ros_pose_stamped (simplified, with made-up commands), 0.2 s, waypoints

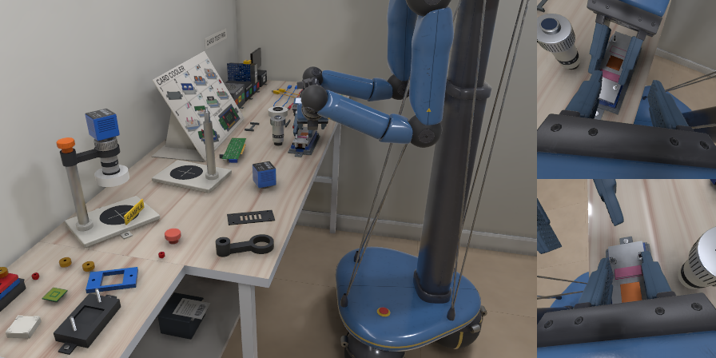R 386 -16 58, 15 75 -64, 98 -20 0, 40. L 358 27 103, 1 -78 -63, -100 -1 0, 63. Base. Camera 387 1491 646, 7 -89 -45, -100 -7 -2
right_pose: {position: {x: 0.3856, y: -0.0159, z: 0.0576}, orientation: {x: -0.701, y: -0.574, z: -0.326, w: 0.269}}
right_gripper: {position: 0.0403}
left_pose: {position: {x: 0.3576, y: 0.0274, z: 0.1026}, orientation: {x: 0.641, y: -0.635, z: 0.307, w: 0.303}}
left_gripper: {position: 0.0625}
base: {forward: 0.0000, left: 0.0000, turn_left: 0.000}

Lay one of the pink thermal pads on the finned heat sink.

right_pose: {position: {x: 0.3860, y: -0.0165, z: 0.0783}, orientation: {x: -0.702, y: -0.574, z: -0.326, w: 0.269}}
left_pose: {position: {x: 0.3575, y: 0.0274, z: 0.1019}, orientation: {x: 0.641, y: -0.635, z: 0.307, w: 0.303}}
